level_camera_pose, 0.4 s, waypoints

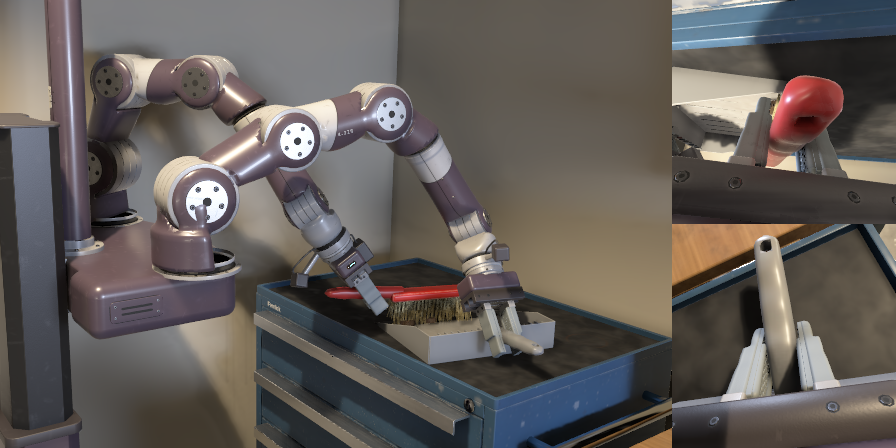R 287 445 1176, 22 78 -59, -93 -1 -36, 26. L 79 421 1323, 56 81 18, -30 -1 96, 26. Camera 1435, 0 21 98, 100 -2 0
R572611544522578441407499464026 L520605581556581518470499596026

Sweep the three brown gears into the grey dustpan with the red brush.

R572611544522578441407499464000 L519600584556581518469500595000
